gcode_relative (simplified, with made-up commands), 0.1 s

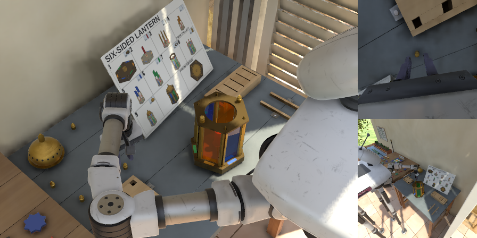R 721 -2 45, 0 0 -100, 29 96 0, 32. Base. Camera 74 600 1123, 41 -56 -72, -80 -60 1

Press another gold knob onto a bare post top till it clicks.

G91 G1 X-0.2 Y-0.1 Z-7.7
